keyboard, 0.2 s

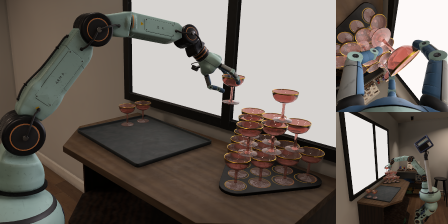R 237 255 1296, 68 71 16, 69 -70 15, 79, tips 0 -32 147, 52 28 147, -44 25 147. Base. Camera 581, 0 28 96, 100 -2 0

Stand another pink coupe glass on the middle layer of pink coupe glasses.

> d29 r4 s35 e7 x15
